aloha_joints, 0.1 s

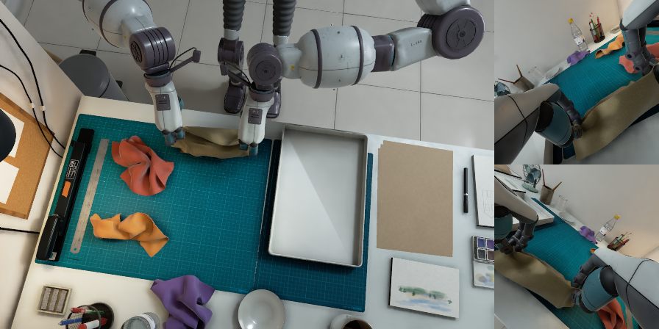R joints 27 41 -36 123 19 -72 39, 559 -160 78, 0 2 -100, 99 17 0, 0, tips 21 51 151, 30 69 154, 6 69 154. L joints 58 38 -80 118 12 -82 82, 553 40 48, 0 -1 -100, -100 -4 0, 0, tips 21 -51 152, 30 -69 154, 6 -67 153. Torso joints 529. Base. Camera 924 78 1038, -29 -3 -96, -14 99 1
[1.014, 0.670, -1.393, 2.059, 0.209, -1.436, 1.434, 0.00, 0.021, -0.051, 0.152, 0.030, -0.069, 0.154, 0.006, -0.067, 0.153, 0.472, 0.723, -0.623, 2.139, 0.332, -1.265, 0.687, 0.00, 0.021, 0.051, 0.151, 0.030, 0.069, 0.154, 0.006, 0.069, 0.154, 0.529, 0.000, 0.000, 0.000]

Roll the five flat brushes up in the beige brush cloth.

[1.019, 0.670, -1.402, 2.057, 0.209, -1.431, 1.442, 0.07, 0.021, -0.044, 0.153, 0.030, -0.071, 0.154, 0.006, -0.071, 0.154, 0.471, 0.723, -0.624, 2.137, 0.332, -1.264, 0.687, 0.00, 0.022, 0.056, 0.149, 0.029, 0.064, 0.152, 0.006, 0.068, 0.153, 0.529, 0.000, 0.000, 0.000]
